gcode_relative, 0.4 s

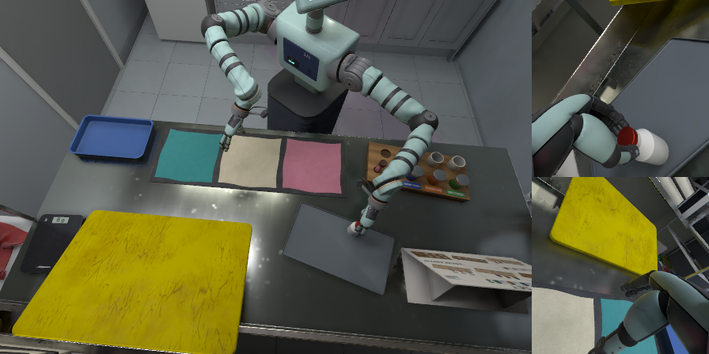R 557 63 194, 0 0 -100, 100 0 0, 81, tips 13 -10 103, 18 89 104, 3 90 105. L 459 602 91, 0 0 -100, -93 -36 0, 22, tips 13 -20 104, 18 -55 105, 3 -55 105. Base. Camera 906 530 1055, -33 -29 -90, -68 73 1

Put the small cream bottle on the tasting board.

T2 G91 G1 X0.5 Y0.5 Z12.7 A0.0 B0.0 C0.0 S7.0
T2 M100 (thumb) 0.1 -1.0 -0.3
T2 M100 (index) -0.6 1.5 -0.2
